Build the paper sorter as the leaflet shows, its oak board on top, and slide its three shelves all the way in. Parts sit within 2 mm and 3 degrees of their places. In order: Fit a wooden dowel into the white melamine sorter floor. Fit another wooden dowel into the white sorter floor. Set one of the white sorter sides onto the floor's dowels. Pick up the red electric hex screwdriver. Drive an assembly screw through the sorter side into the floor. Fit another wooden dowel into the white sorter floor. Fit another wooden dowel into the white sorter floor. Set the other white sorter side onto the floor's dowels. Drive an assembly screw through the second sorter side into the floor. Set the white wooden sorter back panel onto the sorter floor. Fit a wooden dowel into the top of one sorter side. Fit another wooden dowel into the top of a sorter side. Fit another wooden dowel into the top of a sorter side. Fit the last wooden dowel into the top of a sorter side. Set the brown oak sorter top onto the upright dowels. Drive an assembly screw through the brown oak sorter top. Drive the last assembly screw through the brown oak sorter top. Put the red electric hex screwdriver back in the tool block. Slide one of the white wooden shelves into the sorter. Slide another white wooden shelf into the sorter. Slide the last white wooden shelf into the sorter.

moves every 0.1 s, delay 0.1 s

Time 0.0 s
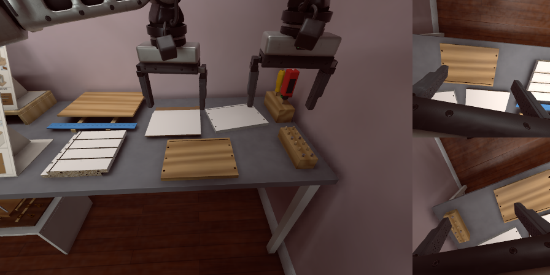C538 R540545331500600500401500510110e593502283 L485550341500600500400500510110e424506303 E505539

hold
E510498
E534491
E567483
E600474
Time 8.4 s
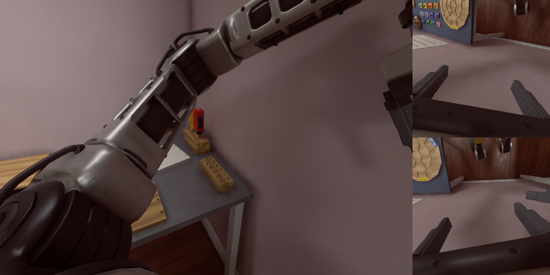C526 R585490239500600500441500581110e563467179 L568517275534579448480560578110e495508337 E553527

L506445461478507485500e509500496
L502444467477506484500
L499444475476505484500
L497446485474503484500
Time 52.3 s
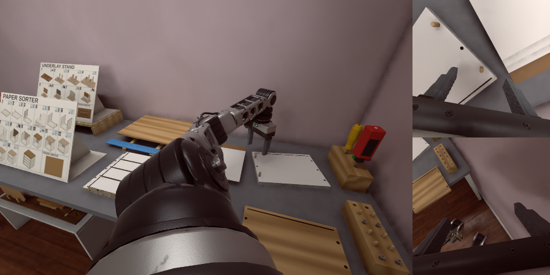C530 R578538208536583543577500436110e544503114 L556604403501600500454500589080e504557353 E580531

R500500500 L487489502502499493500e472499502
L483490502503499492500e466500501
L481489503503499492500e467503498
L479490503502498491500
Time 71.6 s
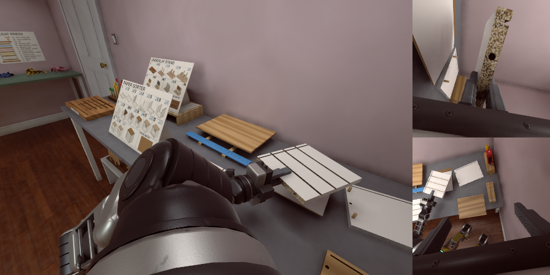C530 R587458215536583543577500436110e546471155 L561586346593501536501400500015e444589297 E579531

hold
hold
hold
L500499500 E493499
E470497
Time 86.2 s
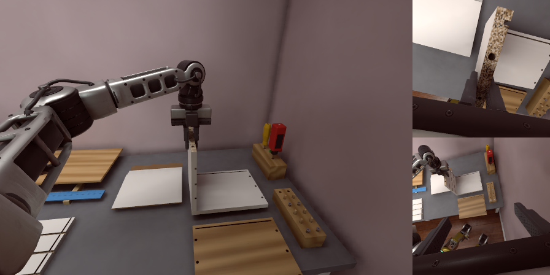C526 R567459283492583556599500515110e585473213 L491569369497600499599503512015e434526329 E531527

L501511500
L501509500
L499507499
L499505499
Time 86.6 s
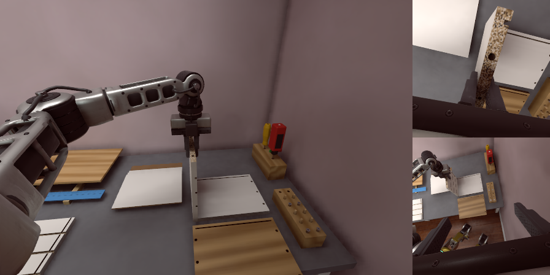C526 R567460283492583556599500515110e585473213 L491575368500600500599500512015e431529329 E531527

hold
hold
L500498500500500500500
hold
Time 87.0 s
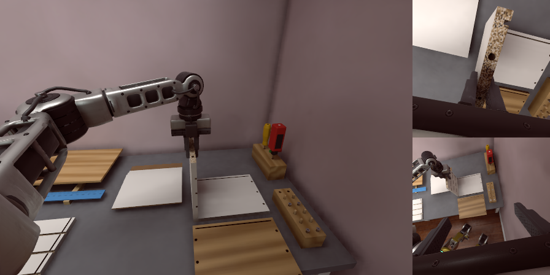C526 R566460283492583556599500515110e585473213 L491575368500600500599500512015e431529329 E531527

hold
L500498500
L500497500
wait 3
L500498499500500500530
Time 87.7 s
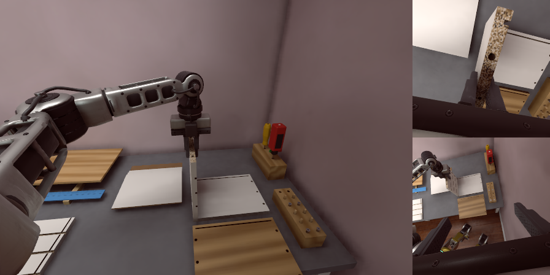C526 R567460283492583556599500515110e585473213 L491575368500600500599500511015e431528328 E531527

L500500499
hold
hold
hold
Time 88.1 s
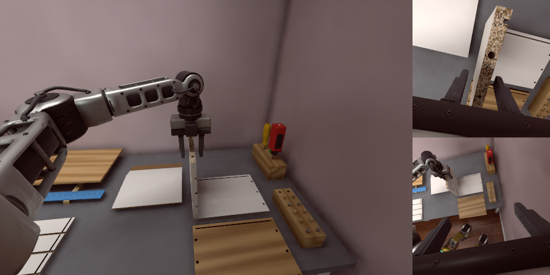C526 R566460283492583556599500515110e585473213 L491574368500600500599500511045e431528329 E531527

R500500497 L499500500
R500500492 L499499500499500501500
R500500483 L499489499
R500500473 L500476499
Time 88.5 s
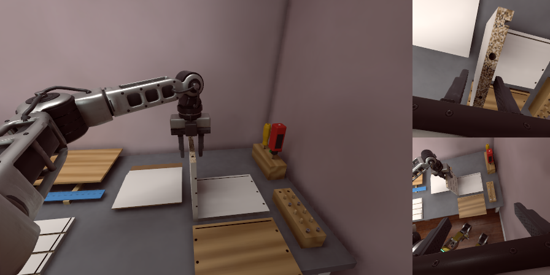C526 R566460281492583556599500514110e585473212 L491574368499600499599501511045e431528329 E531527

R500499463 L500467496
R500499454 L500464490
R500500454 L499464481
R500500460 L498463472e492482493
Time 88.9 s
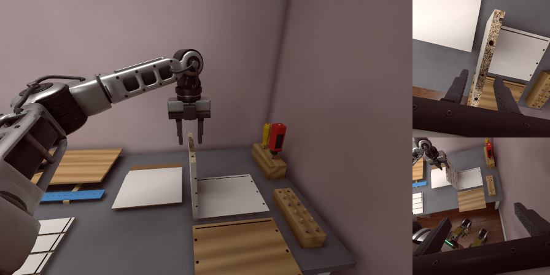C526 R566459264492582556599500514110e590475202 L491560365499600499599501511045e432524328 E531527

R500500472 L496465469e489476490
R500500482 L496467470e490476489
R500500491 L497475476e492480490
L499484484e496486493
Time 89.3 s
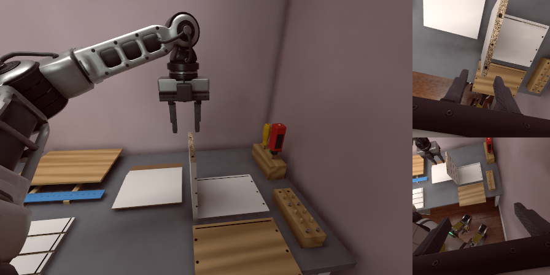C526 R566459253492582556599500515110e593477194 L489545352499600500599501511045e428515325 E531527

L500492492e498492496
L500497497
R500500500
hold
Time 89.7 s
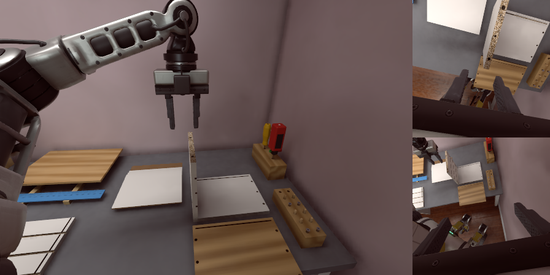C526 R566459253492583556599500515110e593477194 L489542349499600499599501511045e427511322 E531527

hold
R500498500 L500498500
R500493500e499492498 L500493500e500493500
R500485500e500484498 L500485500e500485500
R499479500e500479499 L500479500e500479500
R500474500e497476502 L500475500e501477500
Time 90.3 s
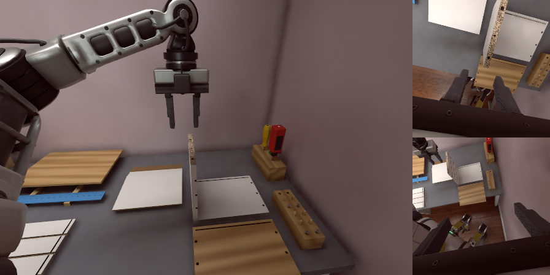C526 R566459253492583556599500515110e592476194 L489541349499600499599501511045e427511322 E531527

R500474500e497476502 L500474500e501477500
R500477500e498477501 L500476500e501478500
R500479500e500479500 L500479500e500479500
R500480500e501480499 L500480500e500479500
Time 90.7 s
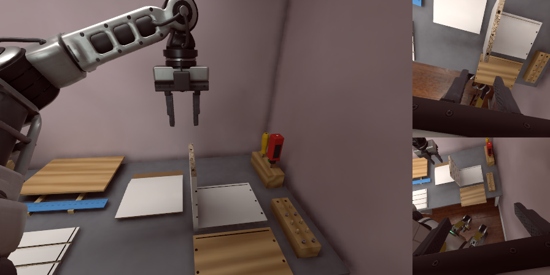C526 R566458253492583556599500515110e591476194 L489540349499600499599501511045e427510322 E531527

R500480500e501479500 L500480500e500479500
R500479500e500479500 L500480500e500479500
R500479500e500479500 L500479500e500479500
R500479500e500479500 L500479500e500479500
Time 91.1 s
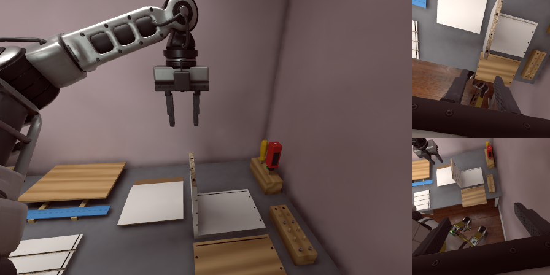C526 R566458253492583556599500515110e591476194 L489540349499600499599501511045e427510322 E531527

R500482500e502481498 L500482500e499480500
R500488500e505485497 L500488500e498484500
hold
hold
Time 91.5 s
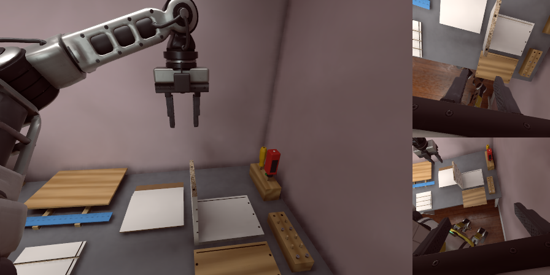C526 R566459253492583556599500515110e592476194 L489541349499600499599501511045e427511323 E531527

hold
hold
hold
B500500499
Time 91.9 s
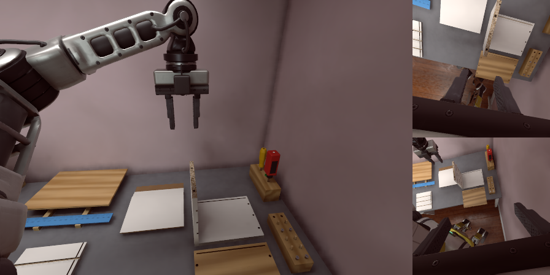C526 R566460253492583556599500515110e592477193 L489542349499600499599501511045e427511323 E531527

B501500492
B504500480
R501500500 B506500466
R502500500 L502500501 B508500454
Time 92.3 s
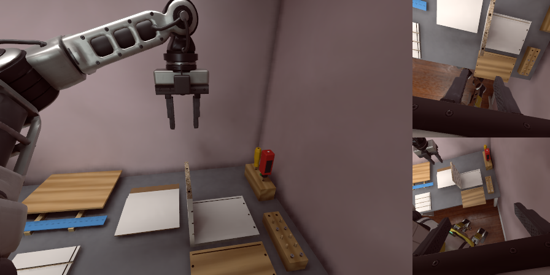C526 R566459253492583556599500515110e593477194 L489542349499600499599501511045e425511321 E531527

B510499443
B512499435
L501500500 B512499429
R501500500 L501500500 B513499426
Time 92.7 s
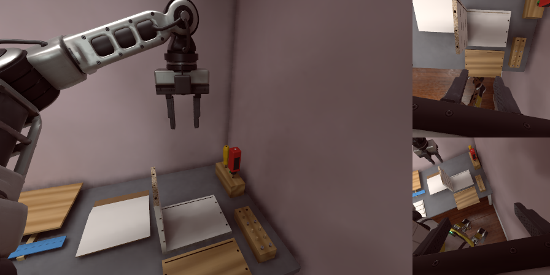C526 R566459253492583556599500515110e593477195 L489542349499600499599501511045e424511320 E531527

B513499425
B512499427
B511499432
B511500439
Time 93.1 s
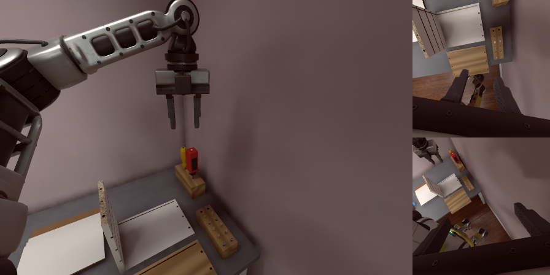C526 R566459253492583556599500515110e593477195 L489542349499600499599501511045e424511320 E531527

B509500448
R499500501 B507500459
B505500472
L499499499 B503500486
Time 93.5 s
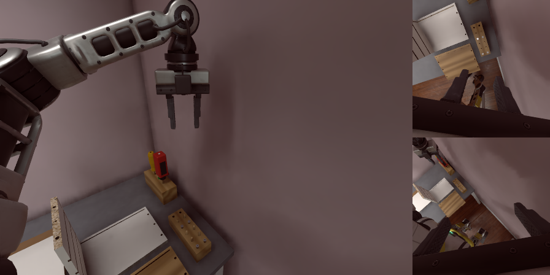C526 R566459253492583556599500515110e592477194 L489542349499600499599501511045e426511322 E531527

R499500501 L498500500
hold
hold
hold
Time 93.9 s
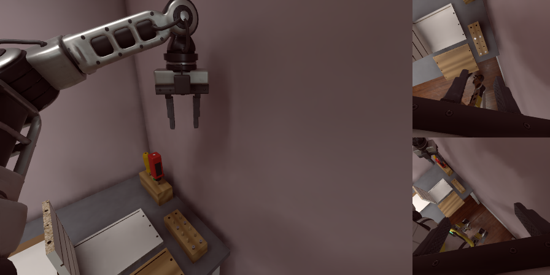C526 R566459253492583556599500515110e593477193 L489542349499600499599501511045e427511323 E531527

L501500500500500500525
L503501497500497500500
L506503494500493500500
L505509496501488499500
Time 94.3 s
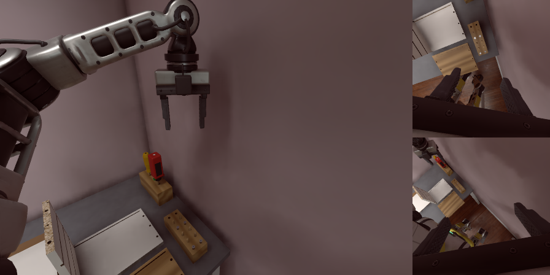C526 R566459253492583556599500515110e592477193 L490542348499600499599501515070e427511323 E531527

L502517502501482499500
L494524514501476498500
L487528523501473498500
L482528527501471497500
